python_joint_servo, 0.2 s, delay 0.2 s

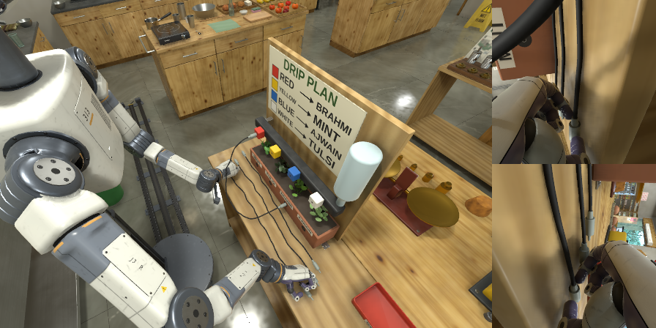R joints 36 47 -87 70 -20 -51 63, 542 -463 4, 19 -74 -64, 97 25 0, 12, tips 17 28 107, 17 67 108, 6 44 74, -10 40 66, -21 39 59. L joints 7 4 -48 74 -52 -82 39, 448 150 3, 4 76 -64, -100 5 0, 12, tips 17 -28 107, 18 -67 108, 6 -44 74, -10 -40 66, -21 -39 59. Torso joints 924. Base. Camera 342 -554 885, 18 61 -77, 94 -34 -5
right.servo_j([0.633, 0.825, -1.522, 1.226, -0.356, -0.896, 1.095])
right.gripper.move(0.012)
right.move_thumb(0.017, 0.028, 0.107)
right.move_index(0.017, 0.067, 0.108)
right.move_middle(0.006, 0.044, 0.074)
right.move_ring(-0.010, 0.040, 0.066)
right.move_little(-0.021, 0.039, 0.059)
left.servo_j([0.117, 0.073, -0.845, 1.298, -0.911, -1.427, 0.674])
left.gripper.move(0.012)
left.move_thumb(0.017, -0.028, 0.107)
left.move_index(0.018, -0.067, 0.108)
left.move_middle(0.006, -0.044, 0.074)
left.move_ring(-0.010, -0.040, 0.066)
left.move_little(-0.021, -0.039, 0.059)
torso.move(0.924)
base.move(0.000, 0.000, 0.000)

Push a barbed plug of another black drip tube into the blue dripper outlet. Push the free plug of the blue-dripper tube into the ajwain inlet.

right.servo_j([0.633, 0.824, -1.522, 1.225, -0.356, -0.895, 1.095])
right.gripper.move(0.007)
right.move_thumb(0.017, 0.033, 0.107)
right.move_index(0.017, 0.062, 0.108)
right.move_little(-0.021, 0.039, 0.058)
left.servo_j([0.118, 0.071, -0.845, 1.291, -0.910, -1.423, 0.678])
left.gripper.move(0.007)
left.move_thumb(0.017, -0.033, 0.106)
left.move_index(0.018, -0.062, 0.108)
left.move_middle(0.006, -0.043, 0.074)
